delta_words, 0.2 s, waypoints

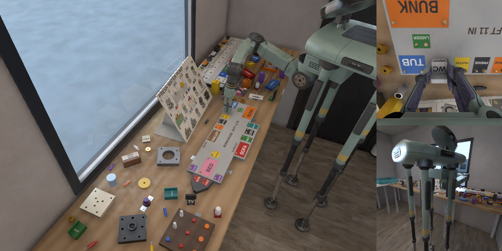R 227 967 1177, 0 100 0, -45 0 -89, 31. Base. Camera 1814, 0 69 73, 100 0 0

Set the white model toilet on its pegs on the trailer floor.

R right 0 tipaway 0 open 15 B500500500
